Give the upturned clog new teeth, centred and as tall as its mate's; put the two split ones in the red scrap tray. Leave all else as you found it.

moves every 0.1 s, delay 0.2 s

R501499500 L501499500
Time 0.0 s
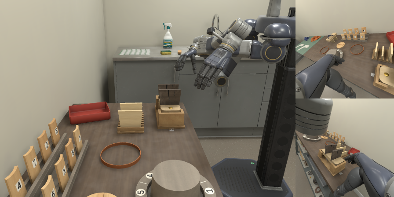C521 R559587584494588453417470453096t515488623i521606624m504606625r487607622l472604602e623614633 L557570476480597516567501575096t515512623i521394624m504394625r487393622l472396602e576549555

hold
R500496502500499502500
R498491504501498505500e495496507
R497486506502497507500e491494512
R496482509503495509500e488491516
R496478512504494512500e487488521
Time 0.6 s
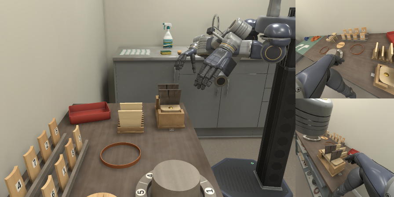C521 R558584585491588454420466451096t515488623i521606624m504606625r487607622l472604602e621613635 L556570476480597516567501575096t515512623i521394624m504394625r487393622l472396602e576549555

R496475515505493514500e487485526
R497475517507493515500e488482532
R499476520510492515500e490479537
R500478523511492514500e494475542
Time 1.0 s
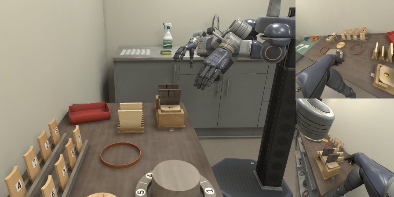C521 R555574591478589459433456441096t515488623i521606624m504606625r487607622l472604602e615606647 L556570476480597516567501575096t515512623i521394624m504394625r487393622l472396602e576549555

R502482526513492513500e500473546
R504487529515492512500e506470548
R506492531515492510500e513468549
R508496533515493507500e520466548
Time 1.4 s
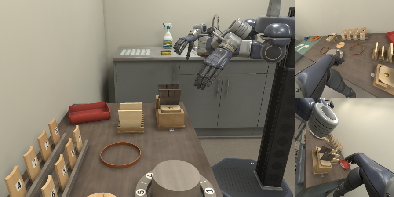C521 R554565602463589473450457425096t515488623i521606624m504606625r487607622l472604602e615594667 L556570476480597516567501575096t515512623i521394624m504394625r487393622l472396602e576549555

R510501534516494504500e526464545
R511505535515495502500e531463541
R512508536513497500500e535464535
R514510536512498497500e536465529
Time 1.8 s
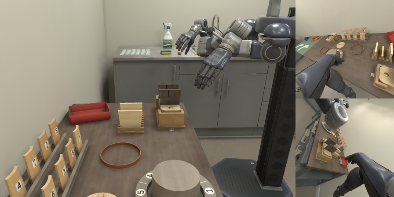C521 R557565617457590490463472411096t515488623i521606624m504606625r487607622l472604602e626578687 L556570476480597516567501575096t515512623i521394624m504394625r487393622l472396602e576549555

R515510535510499496500e537466523
R516510532508500495500e536469518
R516510529507501495500e533472513
R514509525505501495500e530476509
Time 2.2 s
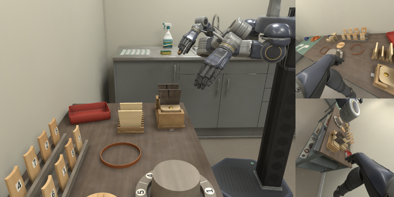C521 R563570634461592505464489407096t515488623i521606624m504606625r487607622l472604602e643564698 L557570476480597516567501575096t515512623i521394624m504394625r487393622l472396602e576549555

R512507520504501496500e523479505
R510505515503501497500e517485503
R507503509502501498500e509490501
R503501504e505494501
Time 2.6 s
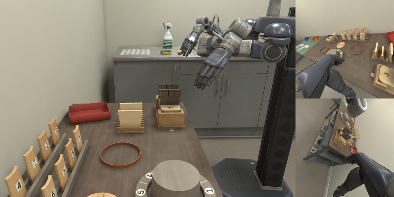C521 R569574645467594512462499407096t515488623i521606624m504606625r487607622l472604602e654555701 L557570476480597516567501575096t515512623i521394624m504394625r487393622l472396602e576549555

Re499500500
R501499499
hold
hold
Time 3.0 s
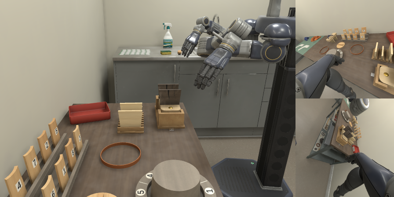C521 R570574647468594513462500408096t515488623i521606624m504606625r487607622l472604602e655554701 L557570476480597516567501575096t515512623i521394624m504394625r487393622l472396602e576549555

hold
hold
R502499498
hold
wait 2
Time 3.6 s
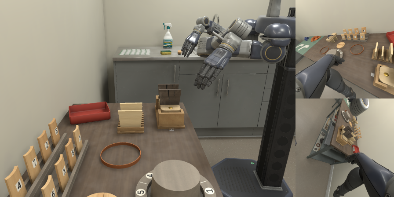C521 R571574647468594513462500408096t515488623i521606624m504606625r487607622l472604602e655554701 L557570476480597516567501575096t515512623i521394624m504394625r487393622l472396602e576549555

B501502502
B504510509
B509521520
B514532531
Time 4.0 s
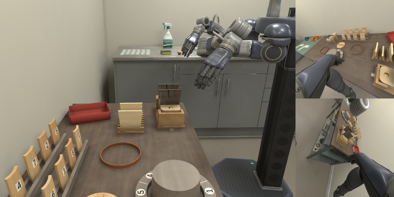C521 R569574645468594513463500407096t515488623i521606624m504606625r487607622l472604602e653554699 L557569474480597516566502575096t515512623i521394624m504394625r487393622l472396602e576549552

B518542540
B520549547
B522554551
B522557554
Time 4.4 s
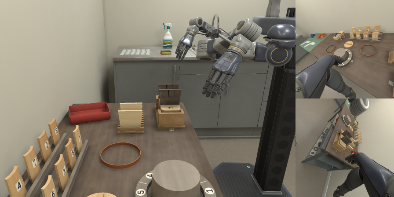C521 R551574615467594509474500403096t515488623i521606624m504606625r487607622l472604602e628554680 L559570444478597514556501583096t515512623i521394624m504394625r487393622l472396602e569549524

B522558555
B522556553
B520551549
B518544542
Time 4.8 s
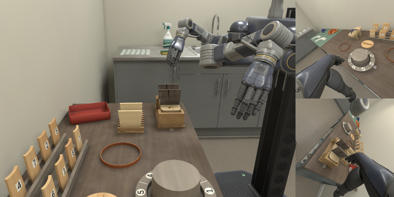C521 R534574570466594504491500400096t515488623i521606624m504606625r487607622l472604602e599554647 L570570403476597510542501591096t515512623i521394624m504394625r487393622l472396602e566549484

B514535534
R502499504 B510524524
B506513513
hold
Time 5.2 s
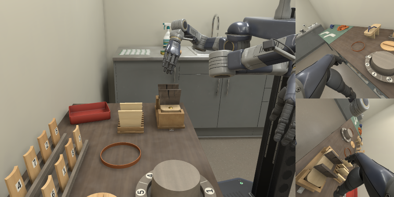C521 R527574539466594500501501400096t515488623i521606624m504606625r487607622l472604602e584554623 L581570377475597508532501595096t515512623i521394624m504394625r487393622l472396602e568549458

hold
hold
hold
hold
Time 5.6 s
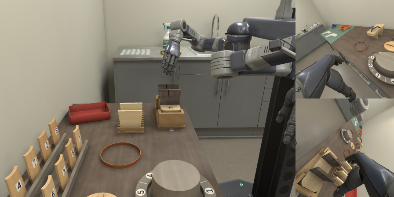C521 R526574539466594499502500400096t515488623i521606624m504606625r487607622l472604602e582554622 L581569377475597507531501595096t515512623i521394624m504394625r487393622l472396602e568549456

hold
Rr500499500
Ri501500500m501500500r500482501l500495503
Ri502500500r501452490l503467506
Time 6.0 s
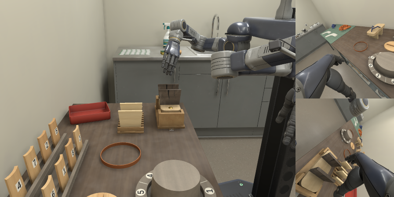C521 R526574538466594500502500400096t515488623i521606624m504606625r487606622l472604602e582554622 L581570376475597507531501595096t515512623i521394624m504394625r487393622l472396602e568549456

Ri502500500m502500500r502438461l507440489
Rr502457450l507443460
Rl502472455
Rr501498481
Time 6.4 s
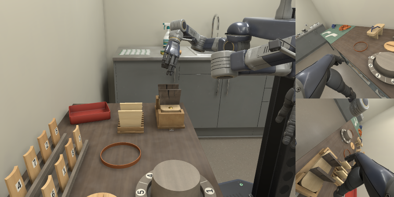C521 R526574538466594500502500400096t515488623i523606624m506606625r489542586l478543591e582554622 L581570376475597507531501595096t515512623i521394624m504394625r487393622l472396602e568549456

Rl500502489
Rt500503501i500494501m500497500r500500495
R501501500t500511501i500485501m500488500
R502503501t500512501i501486501m500488500
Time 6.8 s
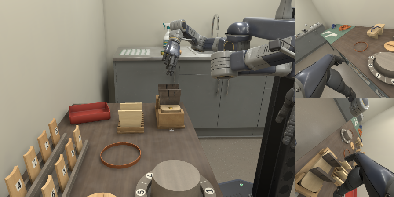C521 R526574538466594499502500400096t515488623i523604625m506606625r490540567l478539561e582554622 L581570376475597507531501595096t515512623i521394624m504394625r487393622l472396602e568549456

R502506502t500513500i501489500m500488500
R502509502t500511500i500489500m500488500
R502513503t500513500i500489500m500488500
R502517504t500513500i500489500m500488500
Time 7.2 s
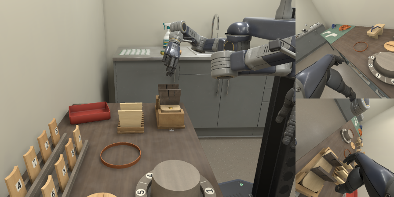C521 R526576539466594499502500400072t515503624i524588626m506592625r490540566l478539560e583555622 L581570376475597507531501595096t515512623i521394624m504394625r487393622l472396602e568549456

R503519505t500511500i500488500m500488500
R503521505t500510500i500488500m500488500e510511502
R502519504t500509500i500489500m500488500
R502517503t500510500m500493500
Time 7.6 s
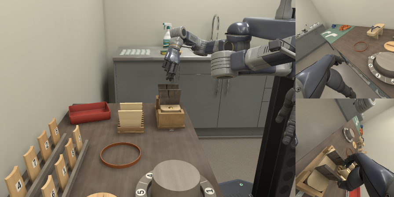C521 R527586541466594500502500400039t515519624i524571626m506574625r490540566l478539560e588562623 L581570376475597507531501595096t515512623i521394624m504394625r487393622l472396602e568549456

R502515502t500508500m500495500
R501514500t500504500m500496500
R501513500i500498500m500498500l501500499
R501513500t500505499i499497499m500497499r500500499l501500498
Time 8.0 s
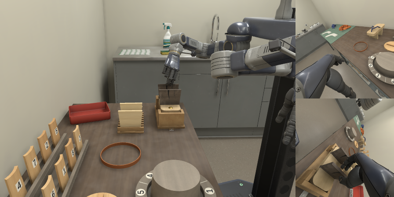C521 R527593542466594499502500400022t515528625i524564626m506565626r490540566l478539560e590567623 L581570376475597507531501595096t515512623i521394624m504394625r487393622l472396602e568549456

R501512500t500501500i500500499m500499500r501500500l501500500
R502511500i500501500r501500500
R502508500m500501500r500500501l500500501e502502500
R501505499r499500500
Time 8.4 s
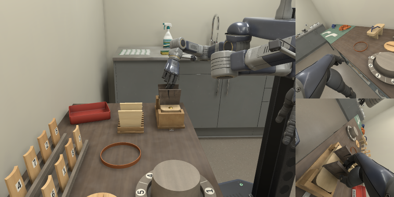C521 R527599542466594499502500400018t515530624i524563625m506563625r491540566l479539560e592570622 L581570376475597507531501595096t515512623i521394624m504394625r487393622l472396602e568549456

hold
hold
R501499500t500504500i500496500m500497500
Rt500506500i500495500m500496500
Ri500494500m500496500
